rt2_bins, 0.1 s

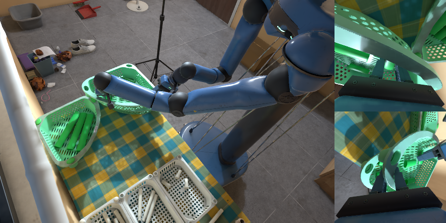R 467 -13 134, 62 10 -78, 76 14 63, 25. L 696 1 111, 10 -44 -89, 97 24 -1, 31. Base. Camera 457 650 922, -7 -58 -81, -99 -6 13

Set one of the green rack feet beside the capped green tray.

0 128 128 128 128 128 128 255 128 128 131 128 128 128 177 128 128 128
